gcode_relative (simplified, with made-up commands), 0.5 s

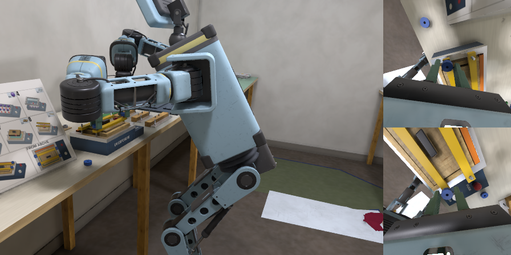R 343 -6 909, 0 -1 -100, 81 -59 0, 33. L 392 180 911, 0 -1 -100, 73 -69 1, 33. Base. Camera 0 1232 1250, 4 -95 -29, -100 -6 6

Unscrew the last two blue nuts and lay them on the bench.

T1 G91 G1 X0.4 Y-0.5 Z-0.1 A-0.3 B-0.1 C-60.7 S33.2
T2 G91 G1 X0.1 Y-0.7 Z-0.6 A0.8 B-0.2 C-60.8 S33.3
